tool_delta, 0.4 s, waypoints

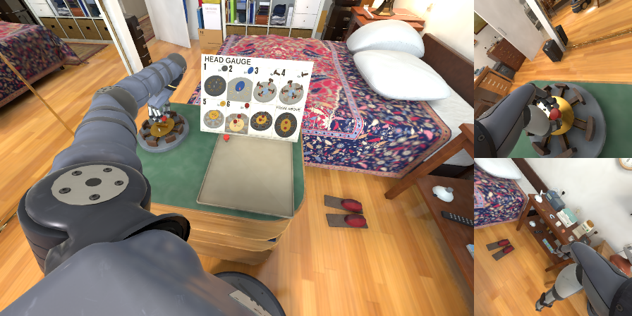R 476 260 163, 0 100 0, 97 0 23, 96, tips 15 -12 123, 21 106 124, 4 106 125, -13 107 122, -28 104 102. L -312 488 633, 0 100 0, 82 0 57, 20, tips 16 -29 125, 24 -63 126, 6 -65 126, -10 -40 66, -21 -39 59. Base. Camera 554, 0 77 64, 100 0 0

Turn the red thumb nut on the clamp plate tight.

R500500500 L500500502500500545483t500489497i499505498m500506498r500500497l500500497 B500500500
